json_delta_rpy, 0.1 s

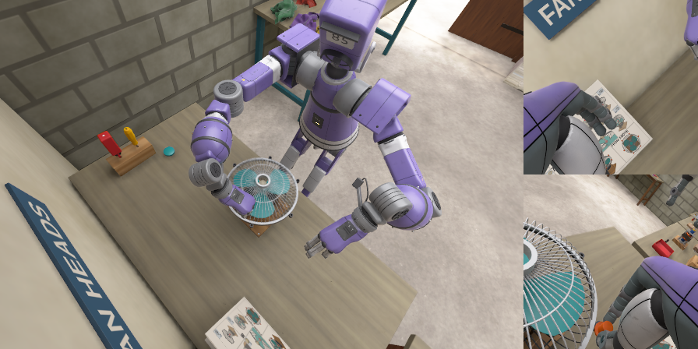R 533 67 256, -1 1 -100, -38 93 1, 3, tips 15 34 124, 16 58 126, 6 45 62, -10 43 56. L 478 320 360, 10 -3 -99, -96 25 -11, 64, tips 15 -7 124, 24 -86 125, 7 -87 125, -10 -40 66. Base. Camera 760 291 1040, -41 -30 -86, -70 71 8

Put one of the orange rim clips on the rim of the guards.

{"right": {"position": {"x": -0.2, "y": 9.4, "z": -12.4}, "rotation": {"roll": -0.2, "pitch": 0.2, "yaw": -1.5}, "grip": 0.00}}
